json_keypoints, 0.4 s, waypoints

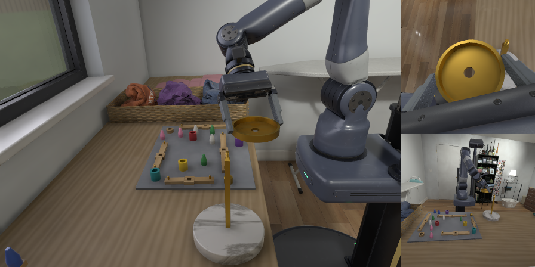R 348 213 268, -19 68 -71, 97 26 0, 104. Camera 422 775 524, 8 -89 -44, -100 -6 -5
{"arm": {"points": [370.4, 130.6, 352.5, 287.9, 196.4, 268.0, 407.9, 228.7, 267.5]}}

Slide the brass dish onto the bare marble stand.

{"arm": {"points": [433.6, 193.6, 341.3, 356.2, 260.8, 256.7, 466.3, 290.3, 256.3]}}
